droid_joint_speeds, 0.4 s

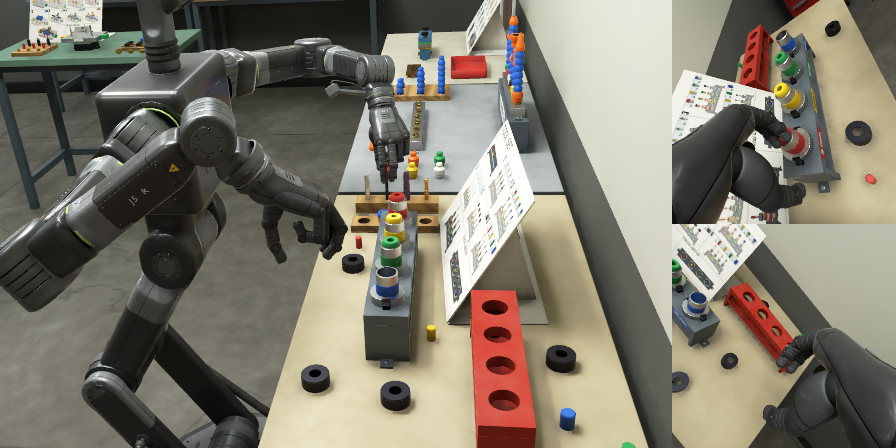R joints 135 99 -102 112 99 -86 -4, 332 -449 342, 0 0 -100, 94 34 0, 48, tips 15 15 124, 24 78 125, 6 79 126, -10 41 66, -21 39 60. L joints 77 61 -75 118 95 -59 -16, 388 153 199, 1 -1 -100, -33 94 -1, 52, tips 15 -13 124, 24 -80 126, 6 -80 125, -10 -40 66, -22 -39 60. Torso joints 378. Base. Camera 531 -1297 832, -16 87 -46, 99 14 -7

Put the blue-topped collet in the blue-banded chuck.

[0.00, 0.00, 0.00, 0.00, 0.00, 0.00, 0.00, 0.50, 0.000, 0.000, 0.000, 0.000, 0.000, 0.000, 0.000, 0.000, 0.000, 0.000, 0.000, 0.000, 0.000, 0.000, 0.000, -0.38, 0.47, 0.00, -0.13, 0.26, 0.20, -0.79, 0.46, 0.000, 0.000, 0.000, 0.000, 0.000, 0.000, 0.000, 0.000, 0.000, 0.000, 0.000, 0.000, 0.000, 0.000, 0.000, 0.000, 0.000, 0.000, 0.000]
